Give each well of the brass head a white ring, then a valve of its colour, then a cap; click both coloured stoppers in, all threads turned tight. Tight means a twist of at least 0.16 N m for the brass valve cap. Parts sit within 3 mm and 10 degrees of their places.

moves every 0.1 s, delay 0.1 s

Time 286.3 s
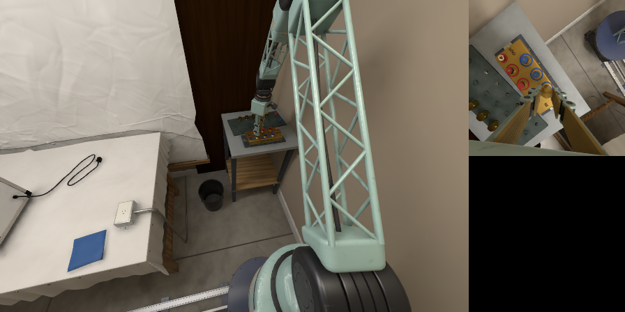C550 R539687460500600500446500416028e542509388

R500508500
R500506500
R500504500
R500504500
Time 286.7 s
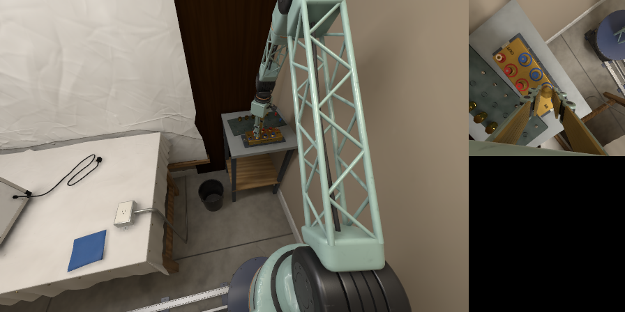C550 R539690460500600500446500416028e542511390

R500505500
R500505500
R500505500
R500503500
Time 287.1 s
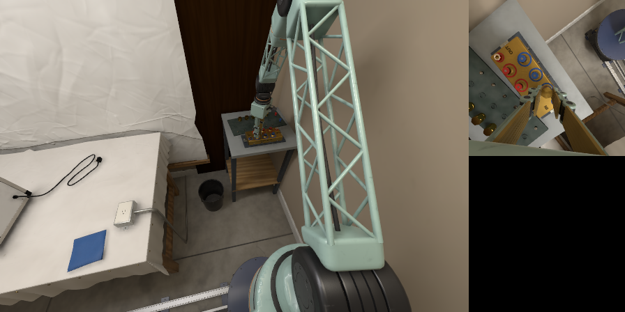C550 R539692460500600500446500416028e542513391

R500502500
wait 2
R500501500
R500500500500502500500
R500500500500517500500
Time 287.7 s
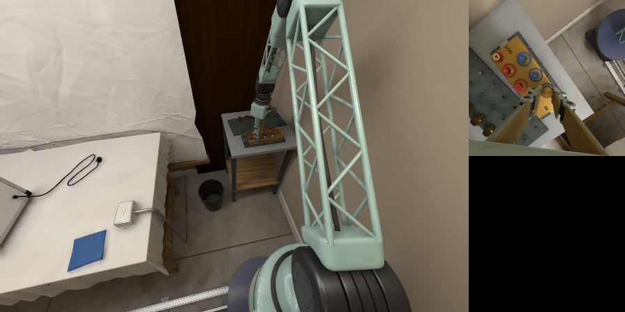C550 R539693460500600500445500416028e542513391

R500500500501533500500
R500500500500540500500
R500500500500541500500
R500500499501541500500
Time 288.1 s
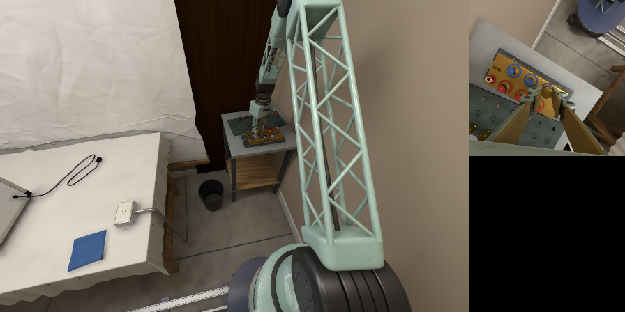C550 R539693460500600500409500458028e542512391

R500500499500541500500
R500500499500540500500
R500500499500540500500
R500500499500541500500
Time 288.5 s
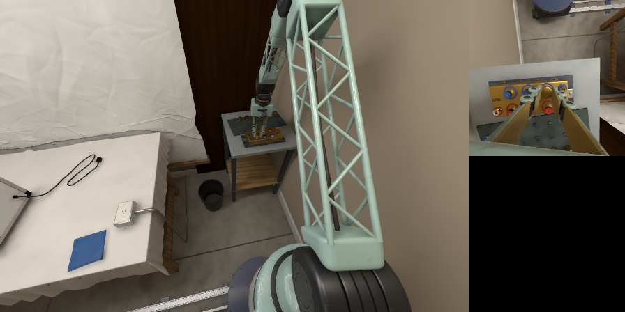C550 R539693460500600500402500518028e542512391

R500500499500541500500
R500500499500541500500
R500500500500541500500
R500500500500541501500
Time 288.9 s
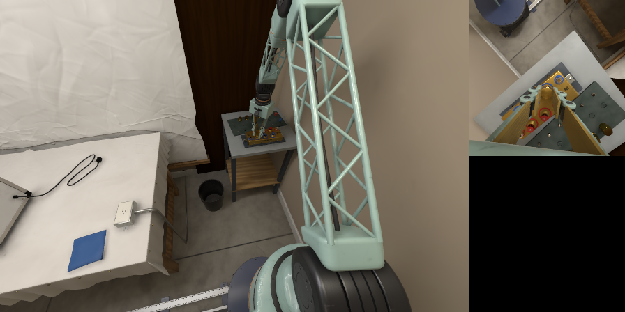C550 R539693460500600500431500572028e542513391

R500500500500541500500
R500500500500541500500
R500500500500541501500
R500500500500541501500
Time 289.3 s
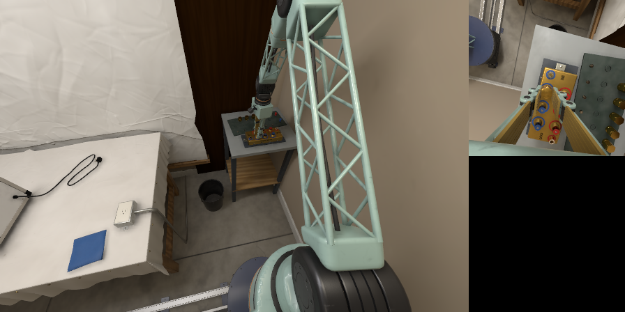C550 R539693460500600500486500599028e542513391

R499500500500541501500
R499500500500541501500
R500500500500541501500
R500500500500541501500
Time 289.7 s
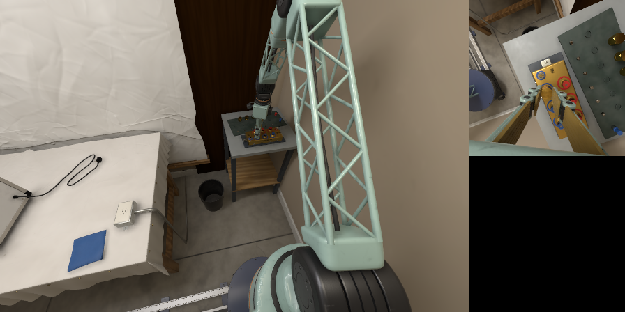C550 R539693460500600500546500589028e542513391

R500500500501541501500
R500500500500541501500
R500500500500541501500
R500500500501538501500
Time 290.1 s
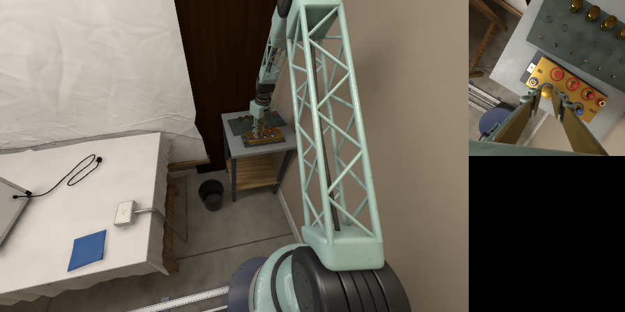C550 R539693460500600500589500545028e542513391

R500500500500524501500
hold
hold
hold
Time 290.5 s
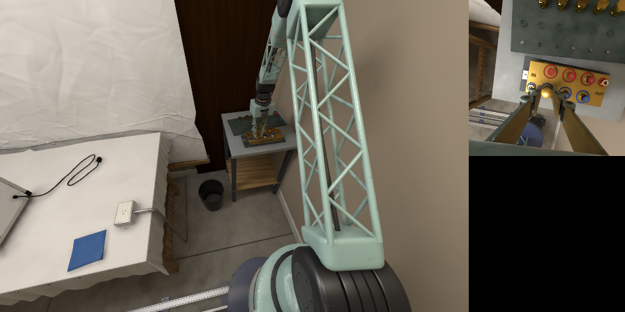C550 R539693460500600500597500525028e542513391

R500500500500499500510
R500500500500495500500
R500500500500481500500
R500500500500466500500
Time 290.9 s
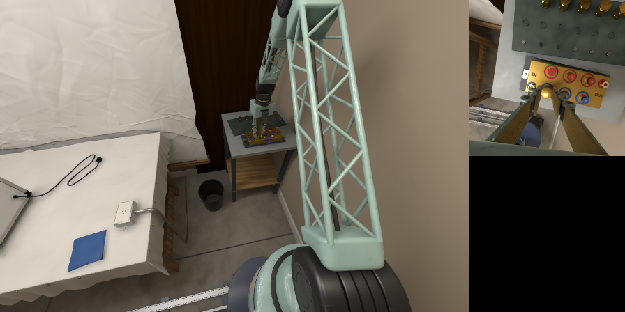C550 R539693460500600500593500537028e542513391

R500501500500460500500
R500501500500459500500
R500500500500460500500
R500499500500460500500
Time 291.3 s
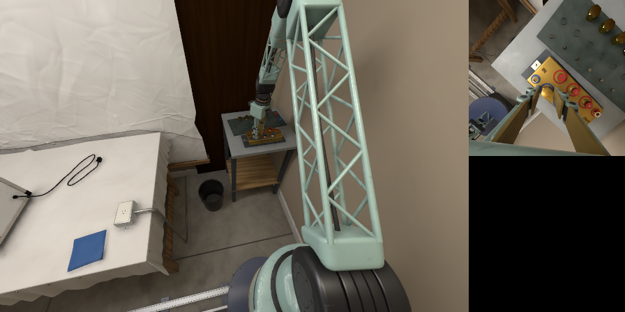C550 R539693460500600500555500584038e542513391

R500500500500460500500
R500501500500459500500
R500500500500459500500
R500499500500460500500
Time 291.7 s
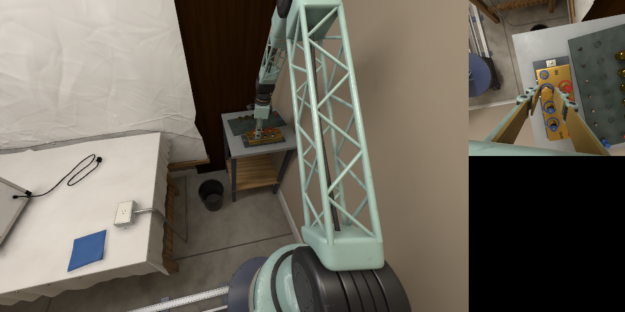C550 R539693460500600500496500600038e542513391

R500500500500460500500
R500500500500460500500
R500500500500460500500
R500500500500460500500
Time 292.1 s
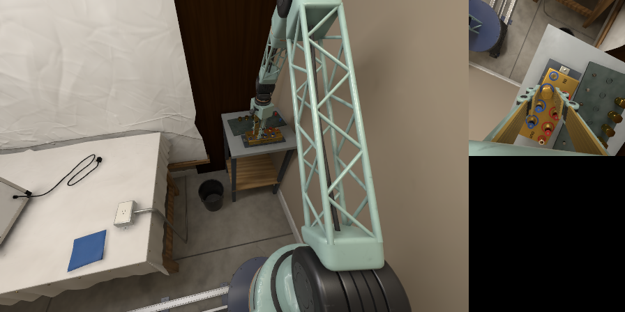C550 R539693460500600500439500580038e542513391

R500500500500460500500
R500500500500460500500
R500500500500460500500
R500500500500460500500
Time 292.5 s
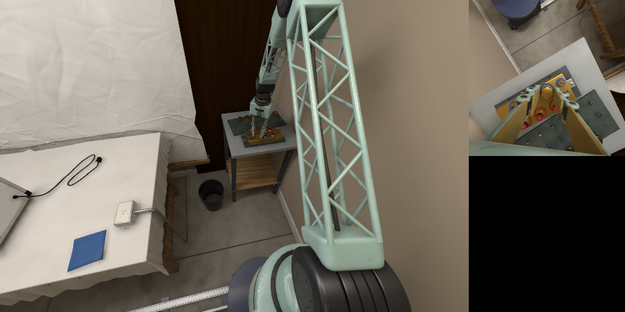C550 R539693460500600500405500531038e542513391

R500500500500460500500
R500500500500460500500
R500500500500460500500
R500500500500460500500
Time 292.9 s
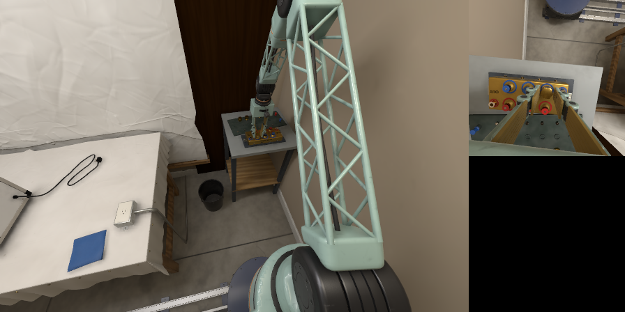C550 R539693460500600500405500470038e542513391

R500500500500460500500
R500500500500460500500
R500500500500459500500
R500500500500459500500
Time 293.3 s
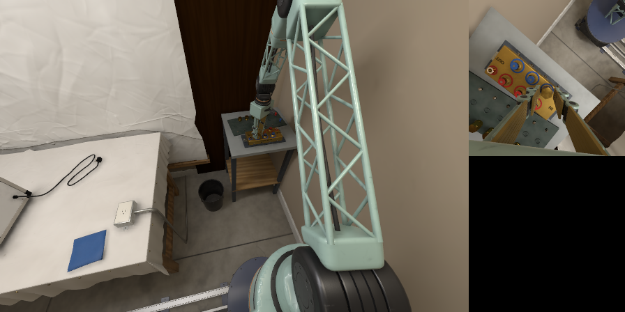C550 R539693460500600500439500421038e542513391

R500500500500460500500
R500500500501460500500
R500500500501460500500
R500500500500460500500
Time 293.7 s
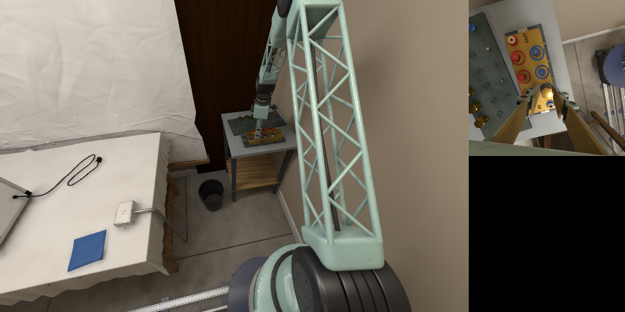C550 R539693460500600501496501400038e542512391

R500500501500460500500
R500500500500460500500
R500500500500460500500
R500500500500465500484
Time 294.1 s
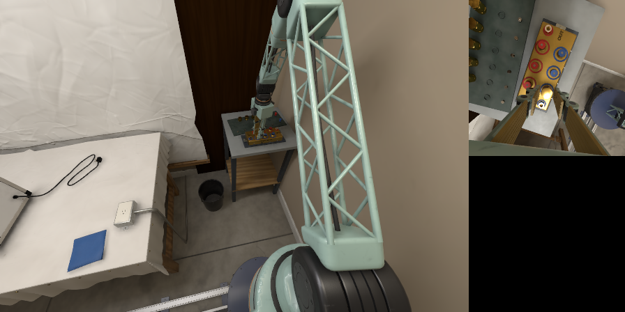C550 R539693460500600500554500416038e542513391

R500500500500478500500
R500500500500496500500
R500500500500519500500
R500500500500535500500
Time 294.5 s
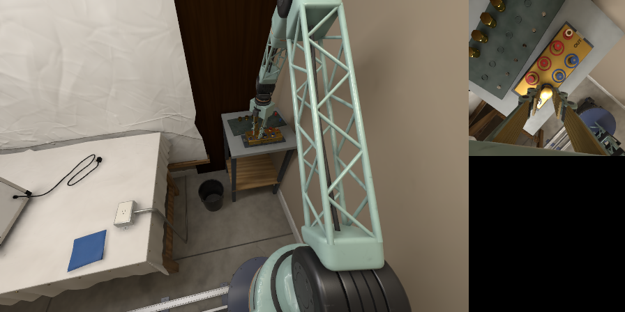C550 R539693460500600500560500420032e542513391

R500500500500540500500
R500500500500541500500
R500500500500541500500
R500500500500541500500
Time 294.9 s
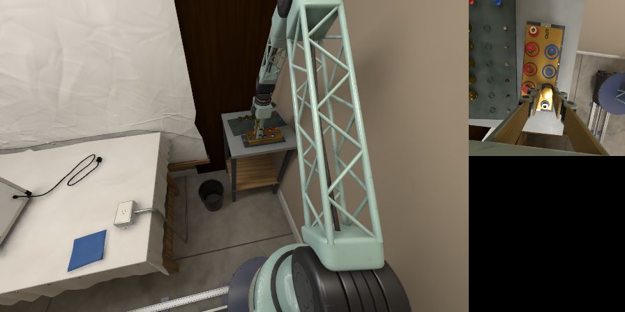C550 R539693460500600500503500400032e542513391

R500500500500541500500
R500500500500541500500
R500500500500541500500
R500500500500541500500
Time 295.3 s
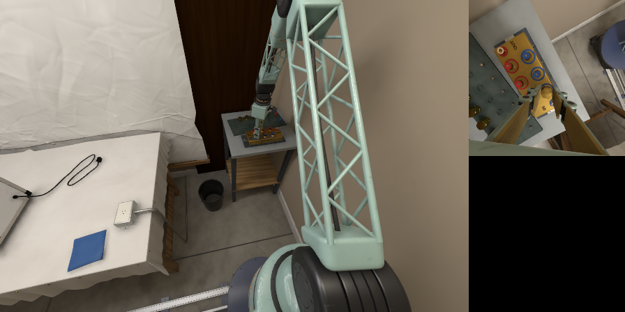C550 R539693460500600500444500417032e542513391

R500500500500540500500
R500500500500540500500
R500500500500541500500
R500500500500541500500
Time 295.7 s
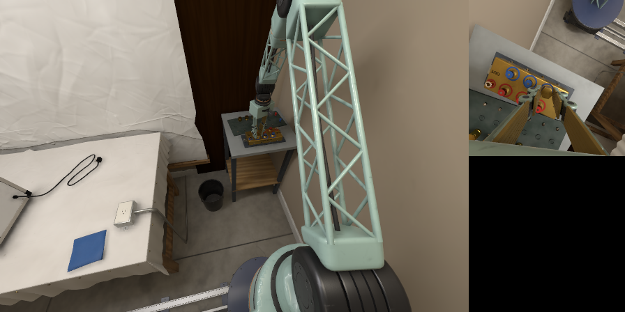C550 R539693460500600500406500465032e542513391

R500500500500541501500
R500500500500541500500
R500500500500541500500
R500500500500541501500
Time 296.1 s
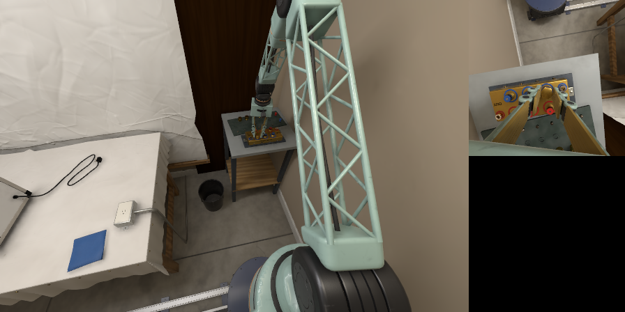C550 R539693460500600500404500526032e542513391

R500500500500541501500
R500500500500541500500
R500500500500541500500
R500500500500541501500
